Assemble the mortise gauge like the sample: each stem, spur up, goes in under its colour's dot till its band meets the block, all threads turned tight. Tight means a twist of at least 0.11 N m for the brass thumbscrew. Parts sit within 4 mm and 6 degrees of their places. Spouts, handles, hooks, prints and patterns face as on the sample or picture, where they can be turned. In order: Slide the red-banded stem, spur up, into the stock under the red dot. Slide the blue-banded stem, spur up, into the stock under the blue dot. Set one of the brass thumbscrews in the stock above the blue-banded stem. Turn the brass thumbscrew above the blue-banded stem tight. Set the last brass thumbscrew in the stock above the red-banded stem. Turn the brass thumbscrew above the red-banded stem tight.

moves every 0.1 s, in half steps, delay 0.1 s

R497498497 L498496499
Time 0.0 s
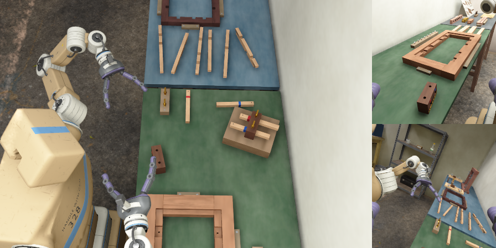C559 R471769370482510598592465520126t500426646i500574647e467807274 L459813462549529418414500448126t500575646i500426647e380830507

R497494497 L498494499e496492499
R497486497e501490504 L498486499e489478497
R496474499e500478506 L497474497e489468499
R496464499e500468506 L497464497e496462501
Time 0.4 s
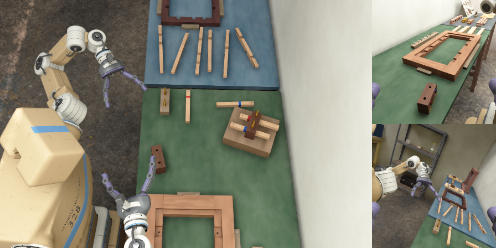C559 R471766370482510598592466520126t500426646i500574647e467805275 L459811462549529418414500448126t500575646i500426647e379826507

R498454499e500456506 L497454497e501456504
R497446497e500450506 L498444499e517462507
R497444497e499448504 L498444499e524466510
R498446499e499448502 L498446499e517462507
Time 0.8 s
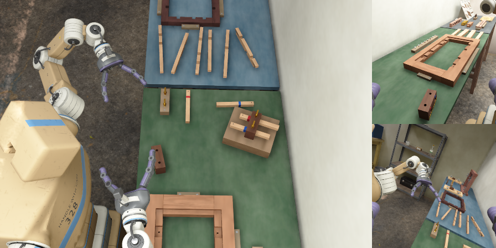C559 R471757370482510598592466520126t500426646i500574647e467798276 L459801462549529418414500448126t500575646i500426647e380820508

R498452499e499454502 L497450497e501452502
R497452497e499454502 L497450497e501452502
R497450497e499454502 L497450497e499452502
R497452497e499454502 L499450498e496450501
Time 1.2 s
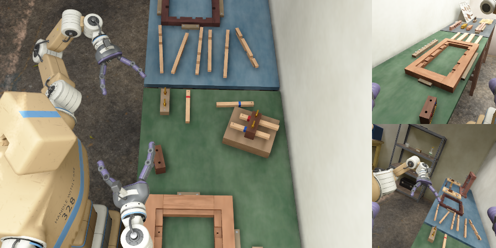C559 R471746370482510598592465520126t500426646i500574647e467785276 L459790462549529418414500448126t500575646i500426647e382808509

R497454497e499456502 L498452499e492446500
R497452497e499454502 L497452497e505456503
R498452499e499454502 L497452497e501456502
R498450499e499452502 L498450499e498450501
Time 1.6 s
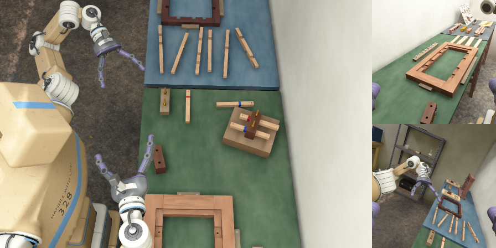C559 R471737370482510598592466520126t500426646i500574647e466778277 L459781462549529418414500448126t500575646i500426647e381801509

R497454497e499456502 L497454497e496452501
R497452497e501454502 L497450497e501452502
R497452497e501454504 L497450497e498450501
R497454497e501456504 L498454499e491448498
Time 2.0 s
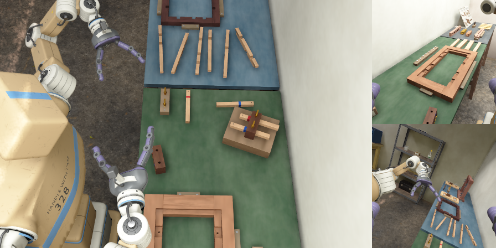C559 R471726370482510598592466520126t500426646i500574647e466765277 L459771462549529418414500448126t500575646i500426647e381788509

R497458497e501462502 L498458499e484446496
R498468499e501470502 L497468497e486454496
R498482499 L497480497e493474496
Le500492500
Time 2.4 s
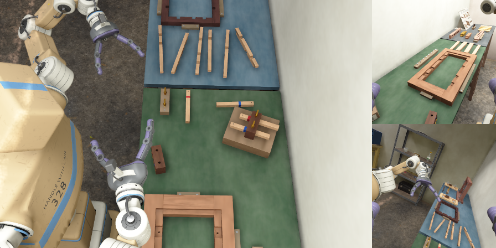C559 R471720370482510598592466520126t500426646i500574647e466759277 L459764462549529418414500448126t500575646i500426647e378779508

hold
hold
hold
hold
B500505498
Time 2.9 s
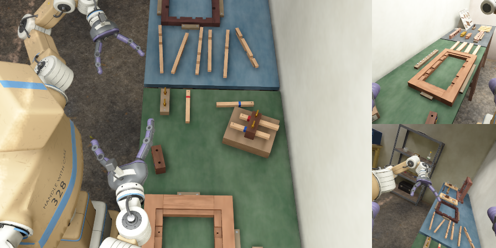C559 R472720370482510598592466520126t500426646i500574647e466759278 L459764462549529418414499448126t500575646i500426647e378779508

B501515494
B503528490
B504540486
R499498511 B505550482
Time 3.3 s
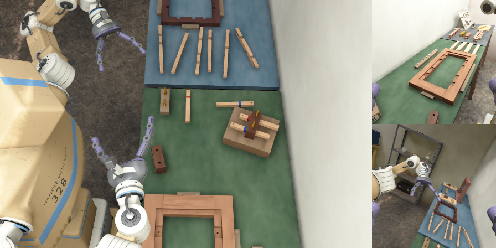C559 R472720375484509598592465518126t500426646i500574647e466759286 L462764468548529417413500450126t500575646i500426647e383779519

B506557479
B506560478
B506560478
B506556479
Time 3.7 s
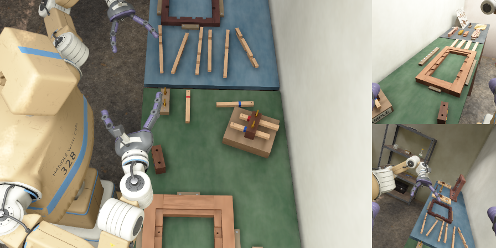C559 R477720393489510599593466513126t500426646i500574647e465759301 L471764486543529415411499455126t500575646i500426647e394779537

B505551481
B504543484
B503531488
B502519493
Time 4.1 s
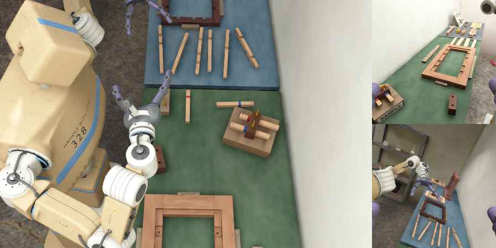C559 R482720412495510599594466508126t500426646i500574647e464759320 L482765505538529412408499460126t500575646i500426647e409779561

hold
hold
hold
hold
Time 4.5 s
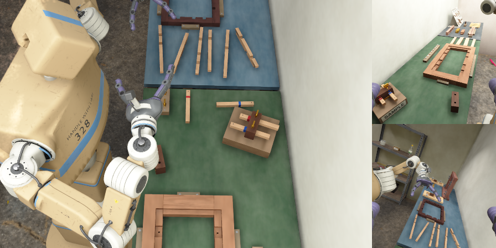C559 R482720412496510599594466507126t500426646i500574647e464759322 L483764506537529412408500461126t500575646i500426647e410779563

hold
hold
hold
hold
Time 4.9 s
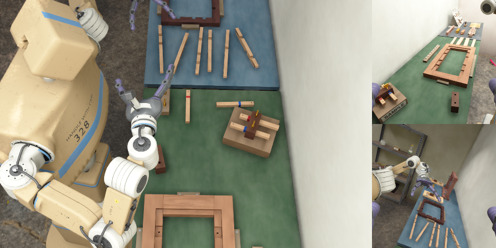C559 R483720414496510599594466507126t500426646i500574647e464759323 L483764507537529412408499461126t500575646i500426647e410779563

hold
hold
L500508500t500497500i500504500
L506522498502502499500t500488500i500512500
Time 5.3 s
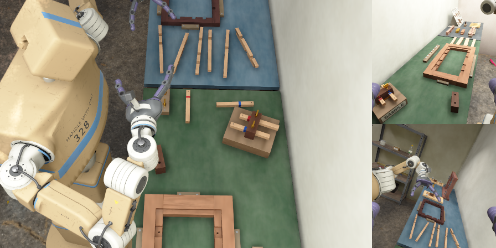C559 R483720413496510599594466507126t500426646i500574647e464759322 L483764507537529412408500461126t500574646i500426647e409779563

L513542500504506501500t500488500i500512500
L519556501504508501500t500490500i500511500
L521566500506508500500t500493500i500511500
L523572499506508500500t500495500i500511500
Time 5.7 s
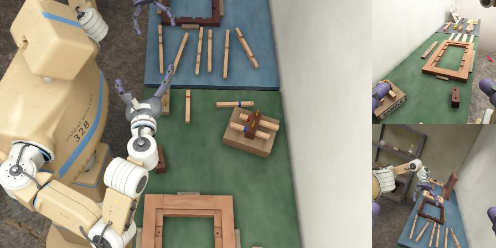C559 R483720413496510599594466507126t500426646i500574647e464759322 L486773507534531411407500464106t500562646i500439647e410778563

L523574499507508502500t500495500i500511500
L523574501507508502500t500494500i500511500e533488511
L523572501506508500500t500493500i500511500
L523572501506508500500t500492500i500511500
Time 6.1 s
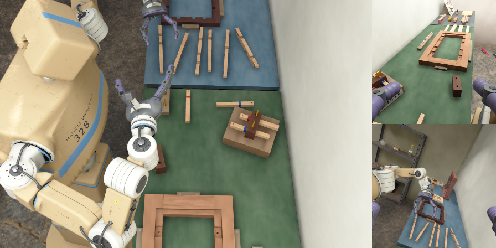C559 R483720413496510599594466507126t500426646i500574647e464759322 L491789507528534410404500471085t500554646i500453647e414774565

L523574501508508500500t500492500i500512500
L523570501508508500500t500492500i500512500
L523570501506508500500t500492500i500505500
L523574501507508502500t500492500i500506500
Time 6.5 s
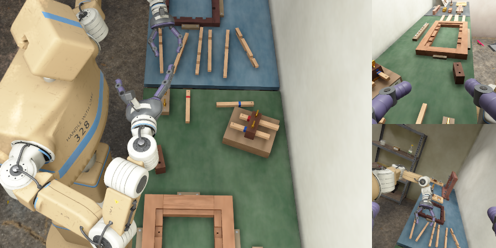C559 R483720413496510599594466507126t500426646i500574647e464759322 L497805508522538410403502477061t500544646i500467647e423771568

L523572499507508502500t500489500
L523570499506508500500t500497499i500506499
L523572501506508500500t500486496i500522493
L524574503506508500500t500496499i500505499
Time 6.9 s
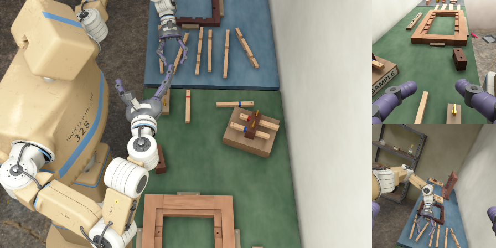C559 R483720413496510599594466507126t500426646i500574647e464759322 L503823508514542410401501485043t500533646i500474646e440767568

L524574503506508500500t500486497i500515495
L523572501506508500500t500502502i500488503
L523570501506506500500t500503502e581508471
L523570501506506500500e572530468
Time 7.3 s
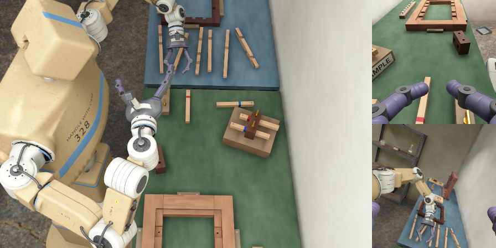C559 R483720413496510599594466507126t500426646i500574647e464759322 L508839509507545411400501492027t500525645i500481645e458765564

L523572499504508501500i500495501e564548464
L523572499504508501500
L523570499506508500500
L523566499506506500500
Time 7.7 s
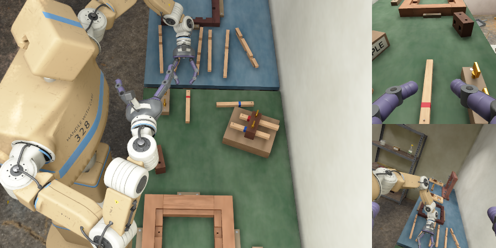C559 R483720413496510599594466507126t500426646i500574647e464759322 L513853509502547412400500498039t500528646i500473647e468773558

L516548499504504499500
L508530500502502499500
L502512499502502499500
hold
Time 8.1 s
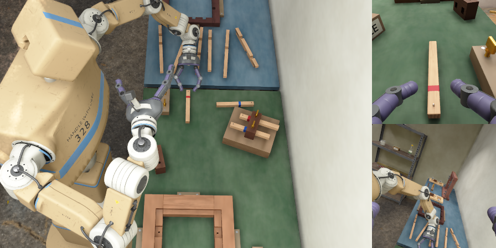C559 R483720413496510599594466507126t500426646i500574647e464759322 L517865510498549413400500502039t500528646i500473647e474784550

hold
hold
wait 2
L495494497
L495492497
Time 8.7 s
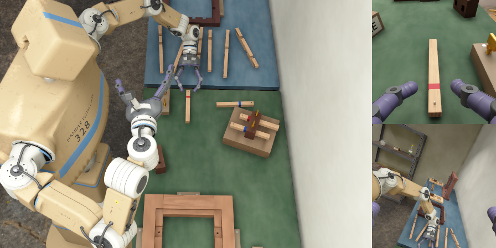C559 R483720413496510599594466507126t500426646i500574647e464759322 L517866510498550413400500503039t500528646i500473647e474785549

hold
hold
L498504494t500497500i500502500
L498512494t500495500i500505500
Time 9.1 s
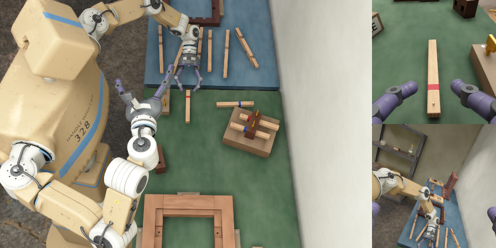C559 R483720413496510599594466507126t500426646i500574647e464759322 L517865510498550413400500503038t500528646i500473647e474785550

L498524494t500495500
L498532494t500495500i500505500
L498528492t500495500i500505500
L496520493t500495500i500505500
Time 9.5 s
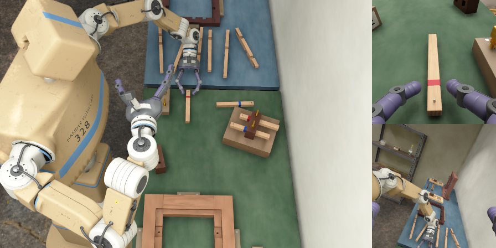C559 R483720413496510599594466507126t500426646i500574647e464759322 L517870509497550413400500503028t500522646i500478647e475790546

Lt500495500i500505500
Lt500495500i500505500
Lt500495500i500505500
Lt500495500i500505500
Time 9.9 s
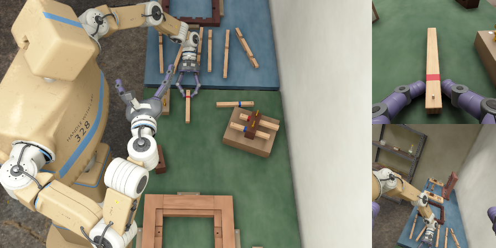C559 R483720413496510599594466507126t500426646i500574647e464759322 L517873508498550413400500503015t500515646i500484647e475793545

Lt500488495i500518492
Lt500476487i500535480
Lt500468479i500546466
Li500545467
Lt500469480i500546466
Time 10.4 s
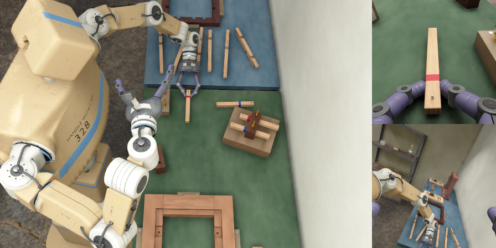C559 R483720413496510599594466507126t500426646i500574647e464759322 L517873508498550413400500503010t500512645i500485646e475793545

hold
L498486499
L498474499500498500500
L489454499500488500500
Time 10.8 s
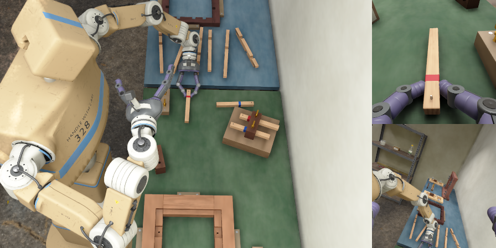C559 R483720413496510599594466507126t500426646i500574647e464759322 L517872508498550413400500503010t500512645i500485646e475790546

L477436501500474500500
L461428501500456500500
L448430501499440498500
L442440501498430499500
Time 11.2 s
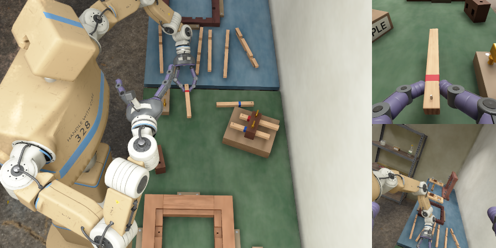C559 R483720413496510599594466507126t500426646i500574647e464759322 L513862509513550415401500485010t500511645i500485646e464777559

L444452500498426499500
L446464500498424499500
L447472497497424497500
L445478498497424497500
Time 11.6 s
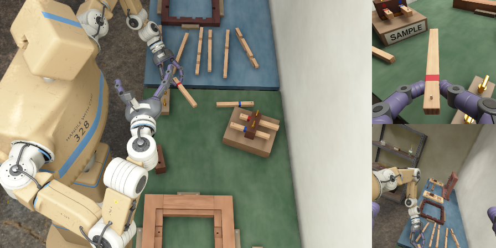C559 R482720413496510599594466507126t500426646i500574647e464759322 L502852509559550437427501432010t500511645i500485646e445764567

L448482499497428497500
L461492501499446498500
L473498502500466500500
L482500495499476498500e487554491
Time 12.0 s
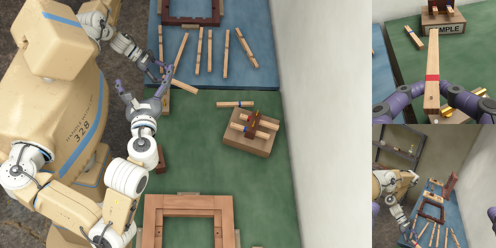C559 R483720413496510599594466507126t500426646i500574647e464759323 L493849511581549468463500407010t500511645i500485646e448777565

L483498493499480498500e467548493
L482498495499480498500e451542496
L482498495499480498500e438540496
L483498499501480498500e431536494
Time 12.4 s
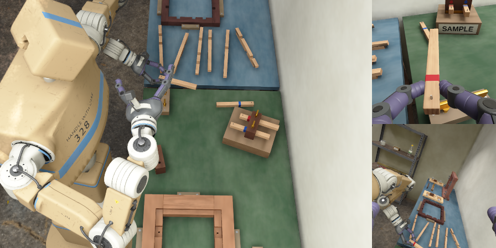C559 R483720413496510599594466507126t500426646i500574647e464759323 L491849510585549481478499402010t500511645i500485646e439786564

L477500499499468498500e396562473
L466506498499448498500e339598432
L461510503502444499500e334600406
L468510504502458499500e379568409
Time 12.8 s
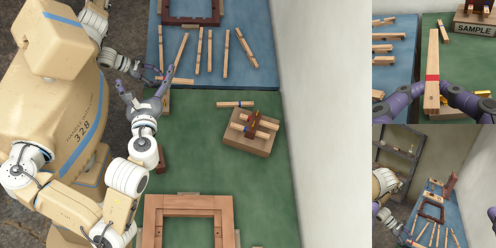C559 R483720413496510599594466507126t500426646i500574647e464759322 L485851511587548505506499400010t500511645i500485646e411802552

L483508499501476498500e436538440
hold
L500500500500498500500
L498498501
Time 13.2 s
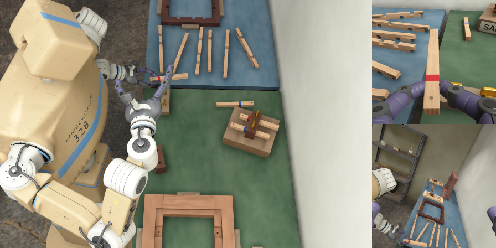C559 R482720413496510599594466507126t500426646i500574647e464759323 L482852511586548519521500402010t500511645i500485646e403807544

hold
B500498500
B498492500
Lt500470482i500547465 B496483500
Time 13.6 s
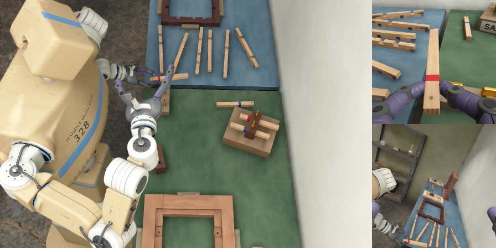C559 R482720413496510599594466507126t500426646i500574647e464759321 L482852511586548518521500402010t500511645i500485646e402807543

B495475500
B493467500
B491459501
B490453501
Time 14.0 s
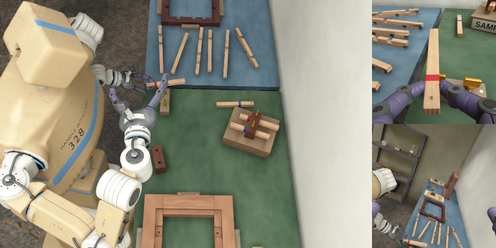C559 R477720402496510599594466507126t500426646i500574647e458759309 L477852500586548518521500402010t500512645i500485646e396807531

B489448501
B488443500
B488441500
B487438501
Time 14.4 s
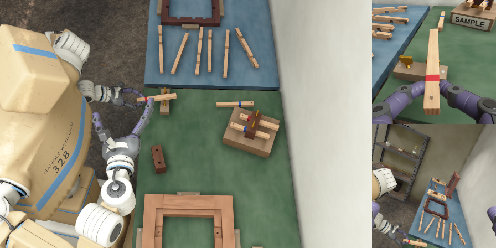C559 R468720381496510599594466507126t500426646i500574647e449759287 L467852480586548519521500402010t500512645i500485646e387807509

B487437501
B487437501
B487438501
B487441501
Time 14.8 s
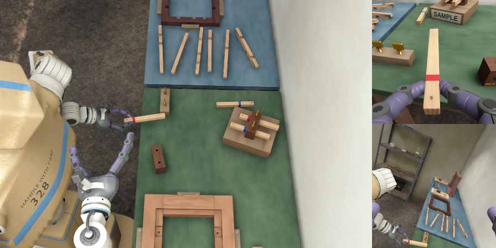C559 R457720356495510599594466508126t500426646i500574647e438759263 L456852455586548519521500402010t500512645i500485646e375807485

B488443500
B489450500
B491456501
B492463501
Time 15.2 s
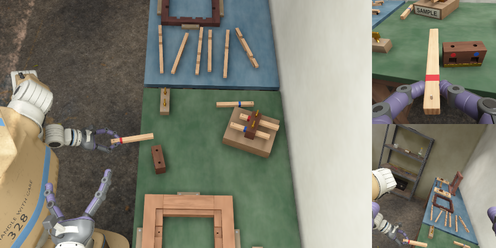C559 R447720334495509599594465508126t500426646i500574647e429759243 L446852433586548519522500402010t500512645i500485646e366807464

B493469500
B495477500
B497485500
hold
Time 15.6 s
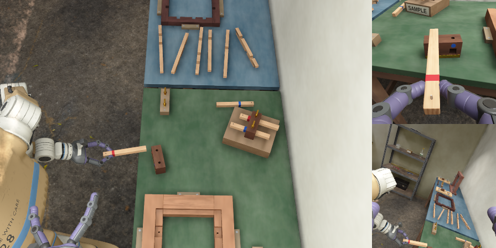C559 R443720325495510599594465508126t500426646i500574647e426759235 L442852423586548519522500402010t500512645i500485646e362807456

hold
hold
hold
hold
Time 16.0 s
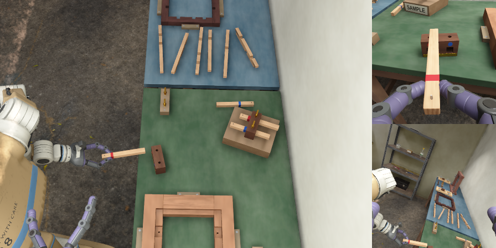C559 R443720324495510599594466508126t500426646i500574647e425759233 L441852422586548519522500402010t500512645i500485646e362807455

hold
hold
hold
hold
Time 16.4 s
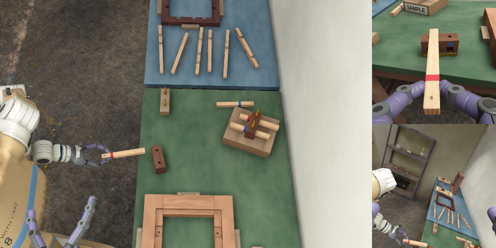C559 R442720324495510599594466508126t500426646i500574647e425759233 L441852422586548519522500402010t500512645i500485646e362807455

L499508502
L501520504e496502495
L504536505500498500500e488506487
L504550507500498500500e482508480
L507558508e482510476
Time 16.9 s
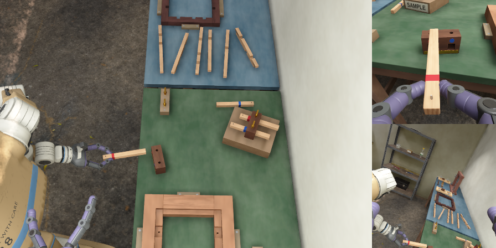C559 R442720324495510599594466508126t500426646i500574647e425759233 L442857423585548520522500403010t500512645i500485646e361807454

L509556510500498500500e492514480
L511540509
L515524508
L519510507
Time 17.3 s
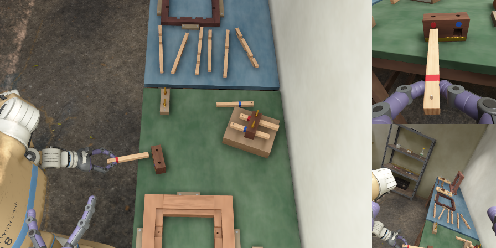C559 R442720324495510599594466508126t500426646i500574647e425759233 L445869425585548521524500403010t500512645i500485646e360811449

L523502506
L527496506
L531496507
L535498506
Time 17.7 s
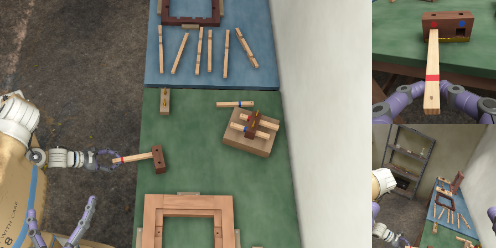C559 R442720324495510599594466508126t500426646i500574647e425759233 L449870427585548521524500403010t500512645i500485646e362812450

L538498507
L529496506
L518498503
L509496502
